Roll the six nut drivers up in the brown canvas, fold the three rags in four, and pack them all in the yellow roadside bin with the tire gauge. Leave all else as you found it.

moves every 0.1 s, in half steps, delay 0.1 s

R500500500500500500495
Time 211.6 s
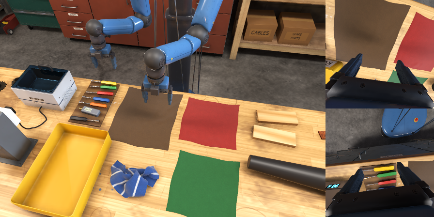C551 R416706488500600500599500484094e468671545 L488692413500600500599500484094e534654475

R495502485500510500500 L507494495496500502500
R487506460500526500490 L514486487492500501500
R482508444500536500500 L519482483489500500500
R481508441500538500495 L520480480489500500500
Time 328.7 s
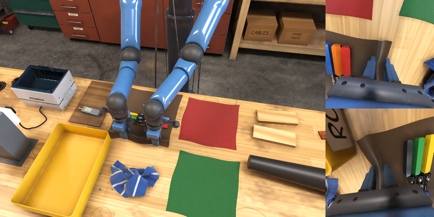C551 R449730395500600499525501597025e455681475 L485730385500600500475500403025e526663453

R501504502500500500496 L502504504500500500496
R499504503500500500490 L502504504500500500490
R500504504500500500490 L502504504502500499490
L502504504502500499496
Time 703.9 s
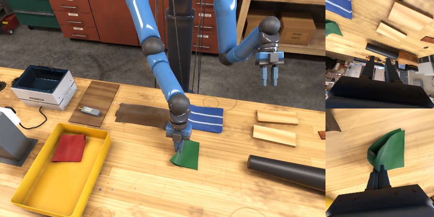C551 R510718368499596472597494475006e485657460 L602674414501571429600500502030e580699494

R500462496502500505500
R501462497
R503462497500500504500
R503464497501500506500
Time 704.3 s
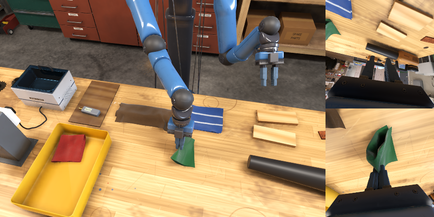C551 R510710367496596473597497475006e486653458 L602674414501571429600500502030e580699494

R503462497
R498460496502500504500
R486460497
R474460500
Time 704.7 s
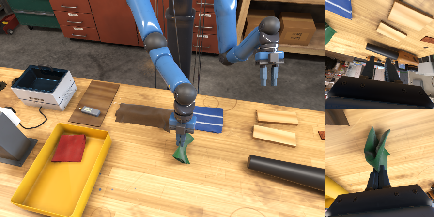C551 R510701366493596473597501475006e487649457 L602674414501571429600500502030e580699494

R468462501498500501500
R467460499
R465460500
R468460501
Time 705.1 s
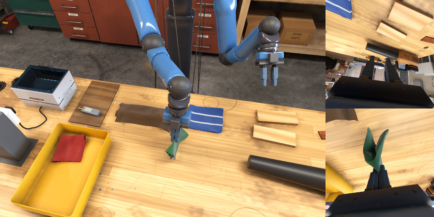C551 R503693366492596472597501475006e484652457 L602674414501571429600500502030e580699494

R470462500
R467462499498500501500
R459468501
R453478503498500501500
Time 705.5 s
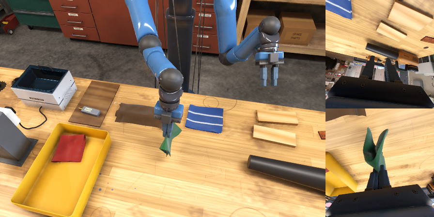C551 R496684366492596472597501475006e480653456 L602674414501571429600500502030e580699494

R449480503
R449482503498500501500
R448482501
R451482502
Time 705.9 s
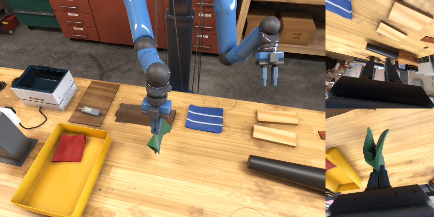C551 R485680367492595470597500475006e474655456 L602674414501571429600500502030e580699494

R449480503498500501500
R449482503
R448482501498500501500
R451482502
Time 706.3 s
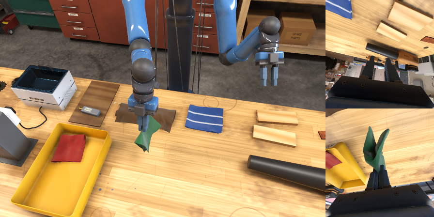C551 R474676367492595469597500475006e469656456 L602674414501571429600500502030e580699494

R455488502
R460494502
R461498502
R461498502
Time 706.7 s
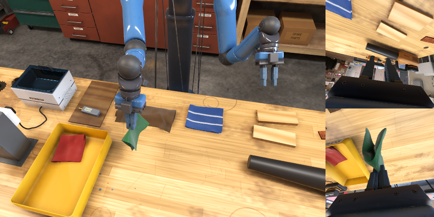C551 R464674368492595469597500475006e464657456 L602674414501571429600500502030e580699494

R461498502
R461498502
R462496503
R462496503
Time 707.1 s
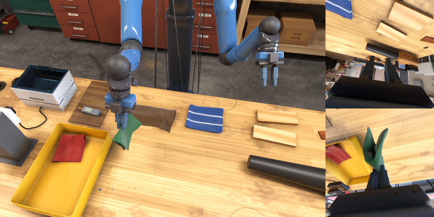C551 R455674368492595469597501475006e459657456 L602674414501571429600500502030e580699494

R461498502
R461498502
R461496502
R464496503
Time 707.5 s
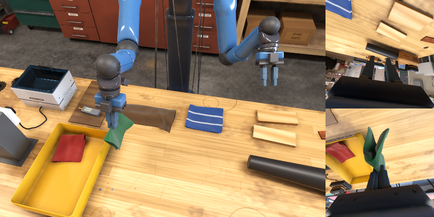C551 R447673369492595469597500475006e455657456 L602674414501571429600500502030e580699494

R477498502
hold
hold
hold
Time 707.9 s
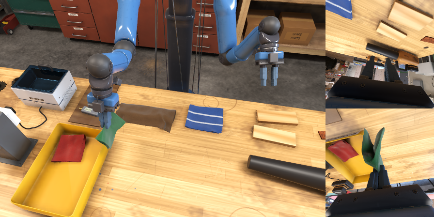C551 R443673369492595469597500475006e453657456 L602674414501571429600500502030e580699494

hold
hold
hold
hold
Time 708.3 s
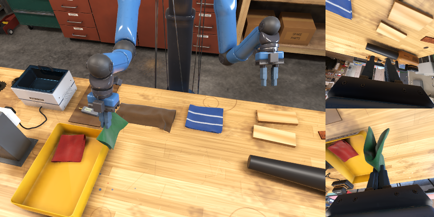C551 R443673369491595469597501475006e453657456 L602674414501571429600500502030e580699494

hold
hold
hold
hold
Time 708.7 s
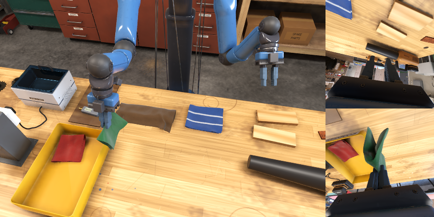C551 R443673369491595469597501475006e453657456 L602674414501571429600500502030e580699494

hold
hold
hold
hold
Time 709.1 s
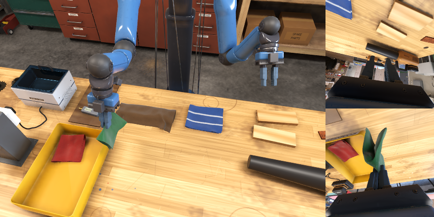C551 R443673369491595469597501475006e453657456 L602674414501571429600500502030e580699494

hold
hold
hold
hold
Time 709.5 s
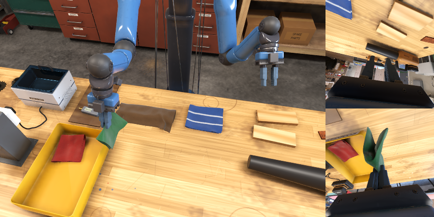C551 R443673369491595469597501475006e453657456 L602674414501571429600500502030e580699494

hold
hold
hold
hold
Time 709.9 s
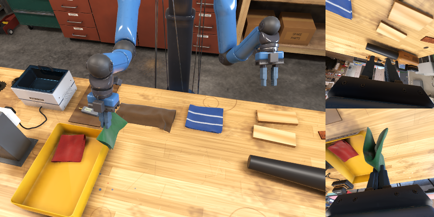C551 R443673369491595469597501475006e453657456 L602674414501571429600500502030e580699494

hold
hold
hold
R482500499
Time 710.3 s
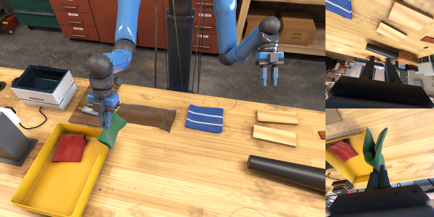C551 R443673369491595469597501475006e453657456 L602674414501571429600500502030e580699494

R466500497
R458500499502500499500
R458500499
R458500499
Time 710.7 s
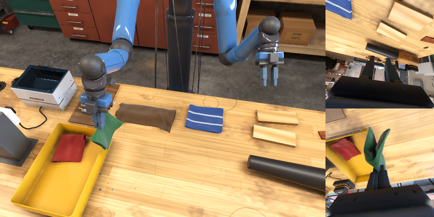C551 R435673368492595470597500475006e449656456 L602674414501571429600500502030e580699494

R460500498503500501500
R462500497
R462500497
R460500498502500499500
